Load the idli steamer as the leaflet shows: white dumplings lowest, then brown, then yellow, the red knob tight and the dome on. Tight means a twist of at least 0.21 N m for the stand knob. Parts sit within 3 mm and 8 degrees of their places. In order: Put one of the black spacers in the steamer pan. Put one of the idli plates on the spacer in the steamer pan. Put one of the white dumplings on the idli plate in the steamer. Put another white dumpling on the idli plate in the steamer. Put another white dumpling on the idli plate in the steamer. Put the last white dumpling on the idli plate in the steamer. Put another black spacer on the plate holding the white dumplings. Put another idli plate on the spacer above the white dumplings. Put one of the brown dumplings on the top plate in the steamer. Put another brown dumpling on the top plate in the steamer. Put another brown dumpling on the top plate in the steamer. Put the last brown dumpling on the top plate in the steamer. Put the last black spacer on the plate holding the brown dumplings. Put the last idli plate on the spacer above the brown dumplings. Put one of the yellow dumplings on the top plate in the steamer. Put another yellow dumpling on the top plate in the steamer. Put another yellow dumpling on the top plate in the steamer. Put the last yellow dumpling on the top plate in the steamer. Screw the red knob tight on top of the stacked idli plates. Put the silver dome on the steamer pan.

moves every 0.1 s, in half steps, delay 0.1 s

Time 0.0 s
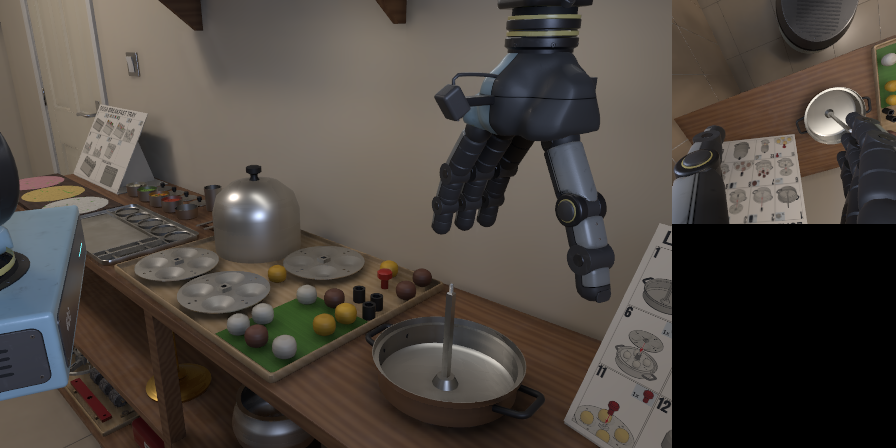C520 R540547375500600500464500593152t500408676i530590678m500590678r470590678e443416360

hold
Ri500503499r500503499
Ri500513494r500513494
Ri500520490r500520490
Ri500527483r500527483
Ri500521485r500521485
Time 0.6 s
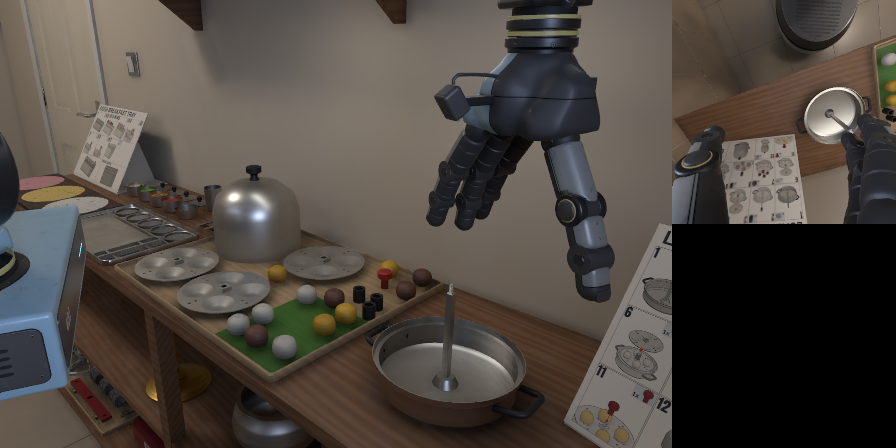C520 R540547375500600500464500593152t500408676i530606671m500590678r470606671e443416360

Ri500513490r500513490
Ri500507494r500507494
hold
Ri500501499r500501499
R497504507500504500500t500504500m500497500
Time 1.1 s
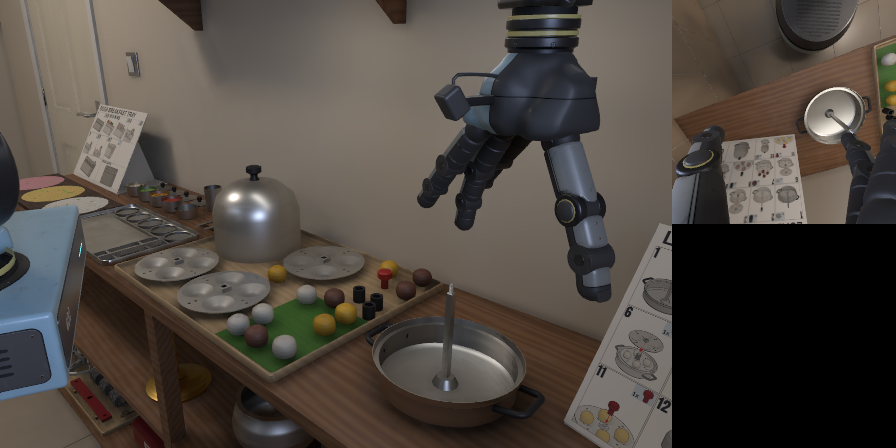C520 R540547375500600500464500593152t500407676i530625657m500590678r470625657e443416360

R496508517500508500500t500507500m500493500
R491518539502516500500t500510500m500490500
R486528561501526498500t500510499m500490499
R481538578501534498500t500509499m500490499
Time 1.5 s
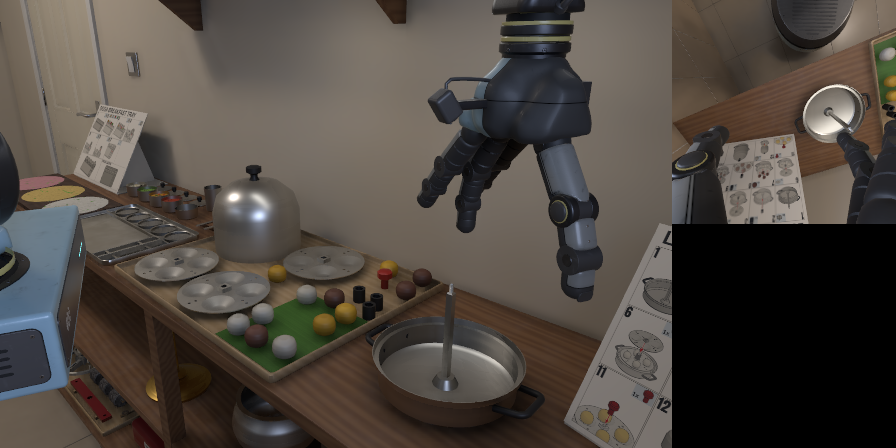C520 R539549379500600501469499595144t500415676i530625657m500582679r470625657e444416361

R481540585501538498500t500508500m500490500
R481540585503538497500t500507500m500490500
R479540585503538497500t500507500m500490500
R479540585503538495500t500507500m500489500
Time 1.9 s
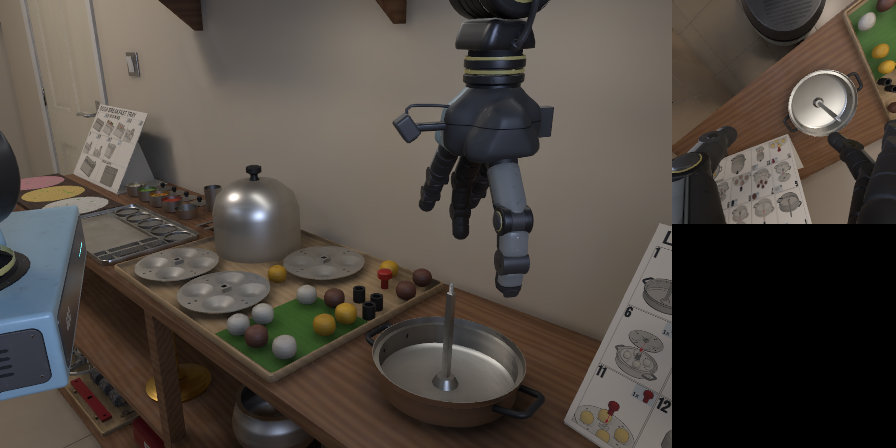C520 R536556395502600502494499600121t500425676i530625657m500569678r470625657e446416368

R479542587501538496500t500507500m500489500
R479542587501538496500t500508499m500489500
R479542587501538498500t500508500m500489500
R479540587503538495500t500509500m500489500
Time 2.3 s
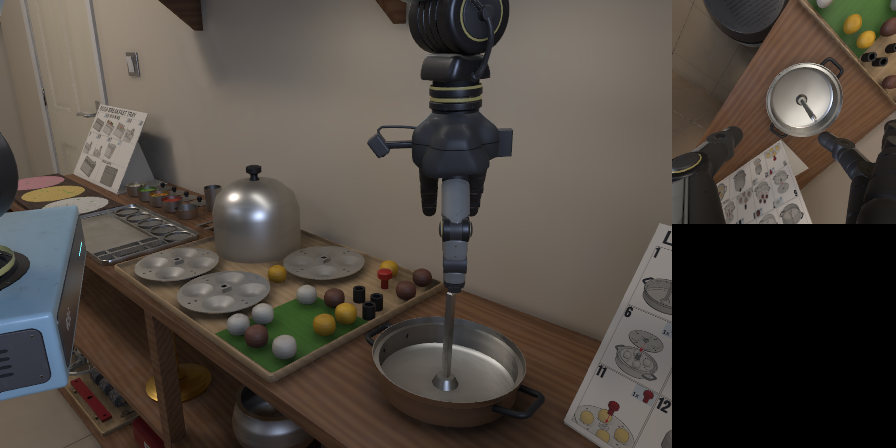C520 R531566414505600501525497597096t500434676i530625657m500554678r470625657e451418379

R481540587503538495500t500509500m500489500
R479540587501538496500t500509500m500489500
R479540587501538496500t500509500m500488500
R479540587501538496500t500509500m500489500
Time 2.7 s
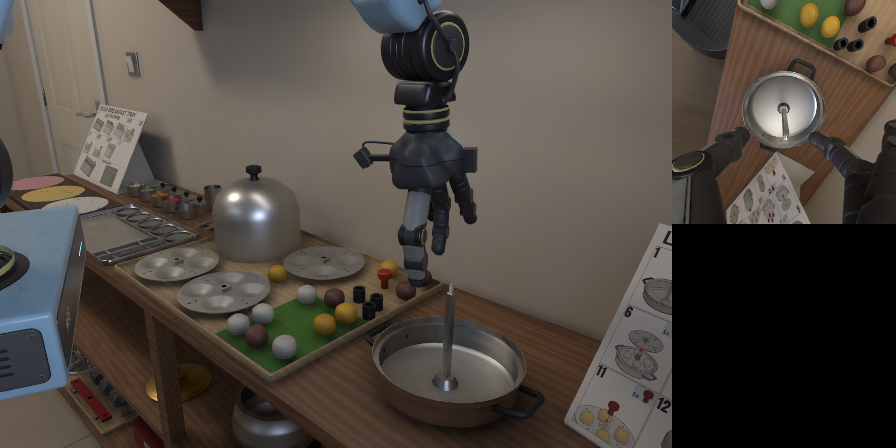C520 R528573429507600501547496588076t500443676i530625657m500542678r470625657e454420388

R479542585501538496500t500510500m500495500
R481542587499538496500t500511500m500496500
R479542587499538496500t500511500
R479540587499538496500t500512500
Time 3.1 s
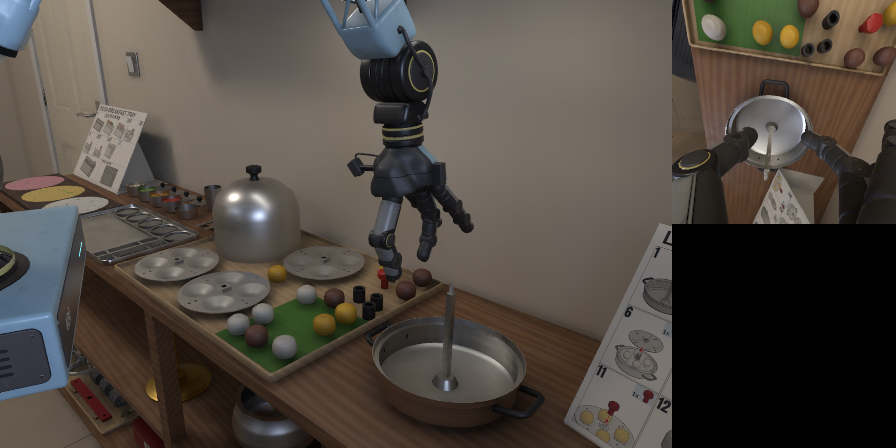C520 R524582447510600498569495572056t500454676i530625657m500533678r470625657e456425404

R479540587501536496500t500503499i500499501m500494499r500499501
R479540587499536496500t500509498i500495505m500484496r500495505
R479540587499538494500t500503500i500500499m500501500r500500499
R479544587499538494500t500503500i500501499m500501500r500501499
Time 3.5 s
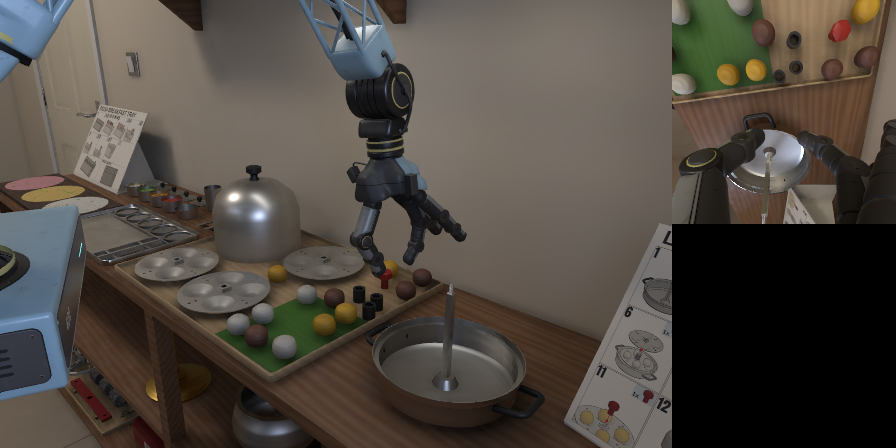C520 R520590464511599495585494552039t500463675i530624658m500525677r470624658e457431421

R481552585499536496500t500501501i500504496m500509502r500504496
R485562569500530498500i500503497r500503497
R490568545500520498500i500504496r500504496
R493558522500510498500i500503497r500503497
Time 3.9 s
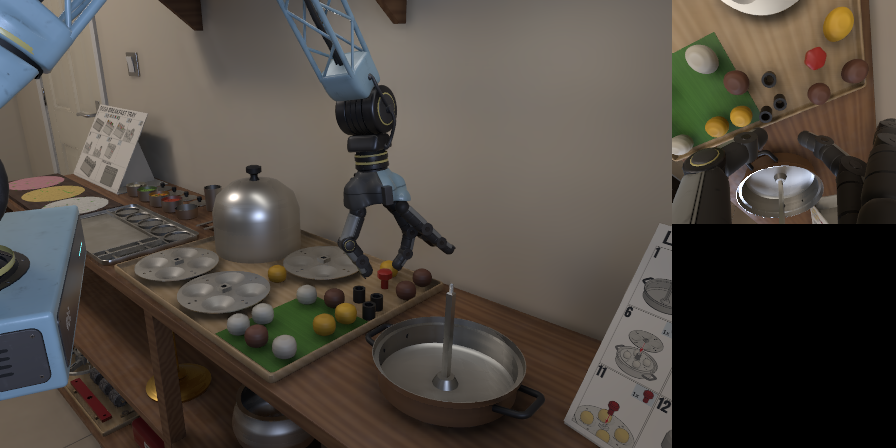C520 R516600480511599491595492529041t500466676i530621660m500530678r470621660e455441439

R497540507
R500522500
Ri500503497r500503497
hold
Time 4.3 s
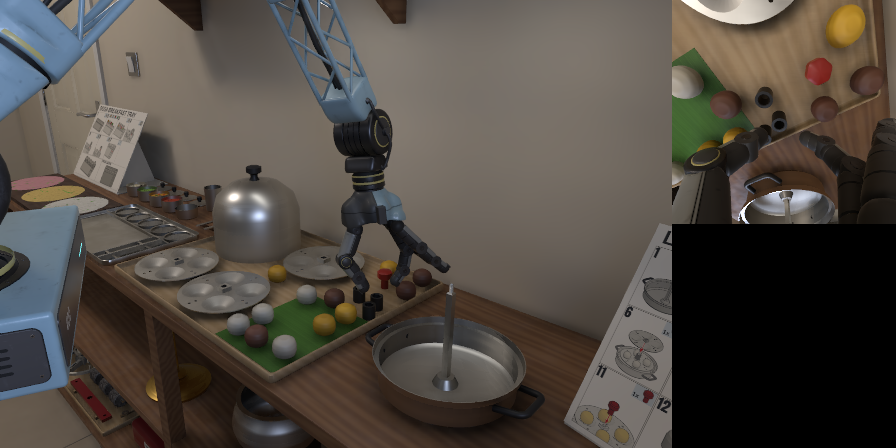C520 R516609483511599490597492524042t500466676i530620661m500531678r470620661e457447446

hold
Ri500503497r500503497
R500502500502500500500t500503500i500505495m500498500r500505495
R498506499506500501500t500505500i500506495m500495500r500506495
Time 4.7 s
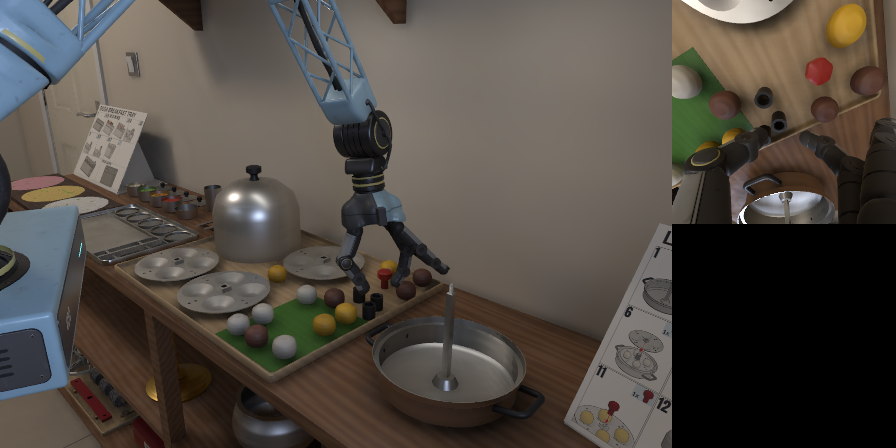C520 R516609483511599490597492524042t500466676i530619662m500531678r470619662e457447446

R495512497511500502500t500505500
R495520497515500505500t500505500m500495500
R495528497515500505500t500505500m500495500
R497532497513500503500t500505500m500495500
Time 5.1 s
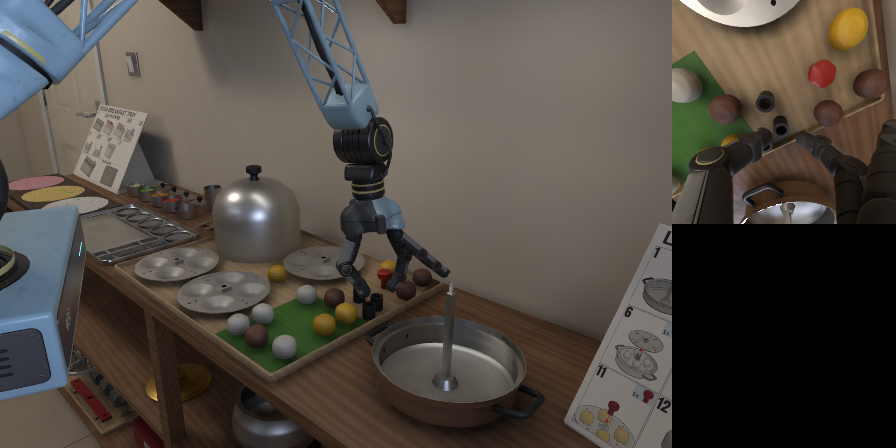C520 R515613483509600499597491524029t500473676i530624658m500525678r470624658e462447441

R498530499t500505500m500495500
R500520500t500505500m500495500
R500512500t500501500m500499500
Rt500503499i500499500m500495498r500499500
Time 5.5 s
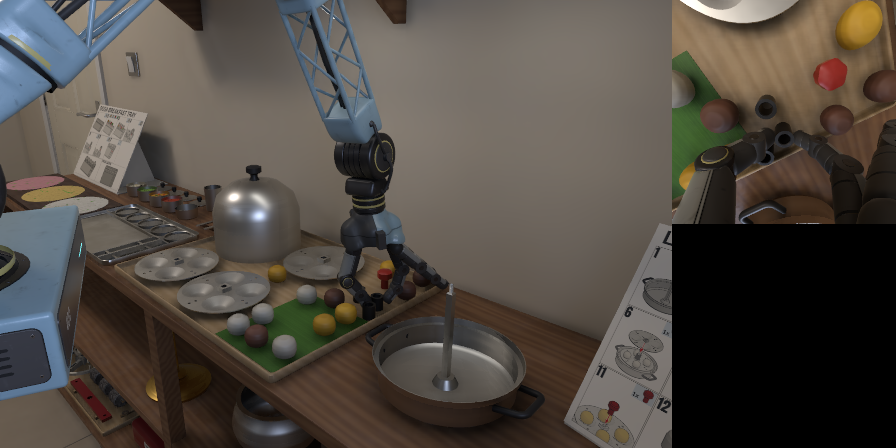C520 R515618483509600502597491523022t500477676i530624657m500522678r470624657e465450441

R500502498t500505498i500495504m500491497r500495504
Ri500491507m500491497r500491507
R500498500t500506498i500492506m500491497r500492506
R500484500i500495503r500495503
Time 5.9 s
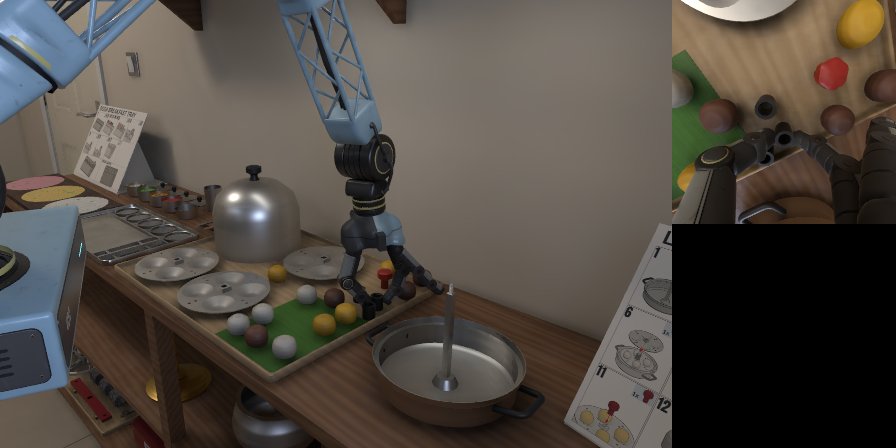C520 R514618483509600502597491523020t500477676i530613667m500521678r470613667e465450441

R500464500i500499501r500499501
R500432500i500501499r500501499
R503410495500502500500
R515402478500512502500
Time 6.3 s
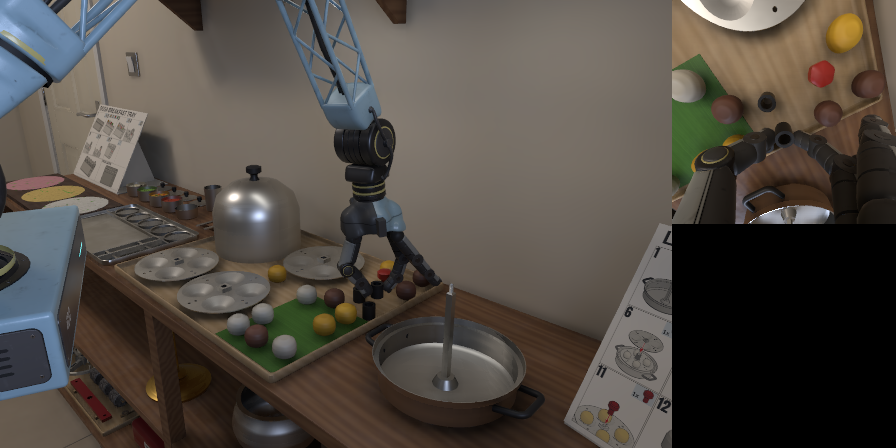C520 R515606483509600502597491523020t500477676i530605672m500521678r470605672e461442436

R532408460500524502500
R546424444500534502500
R553438438500538500500
R554448434498538500500
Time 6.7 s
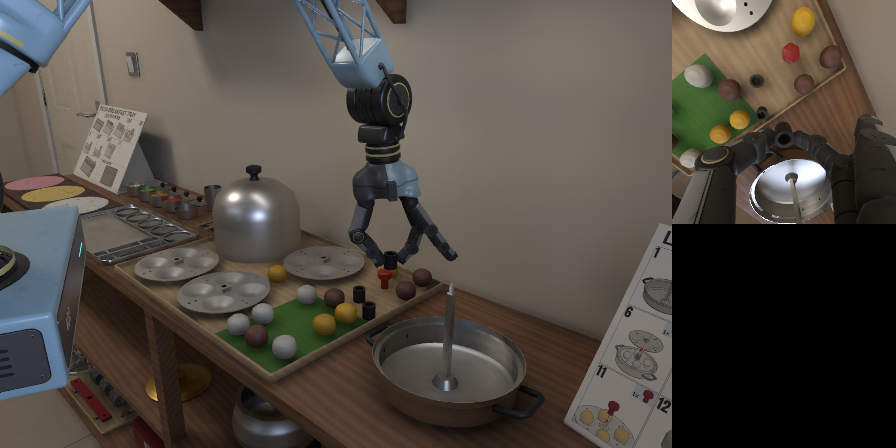C520 R521592475509600501599491506020t500477676i530603673m500521678r470603673e457435428

R556450433498538500500i500505497r500504497
R556450433498540500500e500484467
R554452432500540500500e500486467
R549456431500540500500
